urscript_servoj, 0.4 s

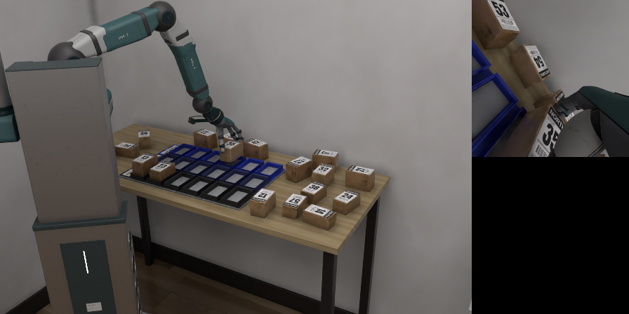R joints 60 68 95 -23 -25, 355 -511 89, -18 -21 -96, 77 -64 0, 96, tips 15 -11 123, 21 104 125, 4 98 126. Torso joints 862. Base. Camera -1471 -329 851, 91 -10 -40, -12 -99 -3
servoj([1.0461, 1.1782, 1.6628, -0.3963, -0.4443])
rq_move(0)
set_thumb([0.015, -0.011, 0.123])
set_index([0.021, 0.104, 0.125])
set_middle([0.004, 0.098, 0.126])
set_torso([0.862])
set_base([0.000, 0.000, 0.0000])

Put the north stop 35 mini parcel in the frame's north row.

servoj([1.0463, 1.2299, 1.6133, -0.3912, -0.4247])
rq_move(36)
set_thumb([0.015, 0.009, 0.127])
set_index([0.020, 0.096, 0.127])
set_middle([0.005, 0.094, 0.126])
set_base([0.000, 0.000, -0.0001])
